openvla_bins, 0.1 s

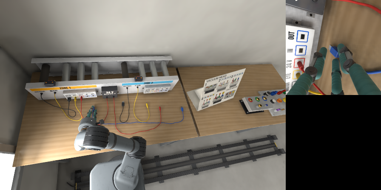R -364 109 993, -14 -51 85, 79 46 40, 29. Base. Camera 1004, 16 -45 -88

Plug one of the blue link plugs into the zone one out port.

128 128 129 128 128 128 0 128 128 128
